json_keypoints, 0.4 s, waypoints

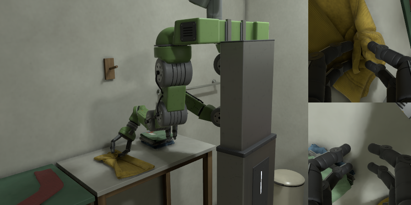R 388 -132 90, 0 0 -100, -56 83 0, 27, tips 18 -21 146, 18 21 146, -18 21 147, -18 -21 147. L 543 136 34, 7 67 -74, 53 60 59, 21, tips 19 20 147, 18 -18 146, -18 -18 146, -18 18 146. Base. Camera -606 999 579, 69 -70 -20, -72 -70 -4
{"right": {"points": [387.8, -131.8, 209.6, 400.7, -151.5, 89.6, 374.6, -112.8, 89.5], "thumb": [18.5, -21.4, 146.5], "index": [18.4, 21.3, 146.5], "middle": [-18.4, 21.4, 146.8], "ring": [-18.4, -20.8, 146.9]}, "left": {"points": [534.4, 55.8, 123.3, 554.2, 148.2, 46.5, 532.1, 123.4, 22.0], "thumb": [18.5, 19.7, 146.6], "index": [18.4, -17.6, 146.2], "middle": [-18.4, -17.6, 145.8], "ring": [-18.4, 17.8, 146.2]}, "base": [0.0, 0.0, 0.000]}

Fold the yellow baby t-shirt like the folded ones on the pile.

{"right": {"points": [388.1, -131.7, 209.4, 400.9, -151.4, 89.5, 374.9, -112.8, 89.4], "thumb": [18.5, -21.4, 146.4], "index": [18.4, 21.4, 146.4], "middle": [-18.4, 21.5, 146.8], "ring": [-18.4, -21.3, 146.8]}, "left": {"points": [533.8, 52.6, 131.1, 556.6, 147.7, 56.7, 527.8, 115.1, 25.4], "thumb": [18.5, 26.0, 146.3], "index": [18.4, -26.2, 146.7], "middle": [-18.4, -26.9, 146.3], "ring": [-18.4, 26.3, 146.8]}}
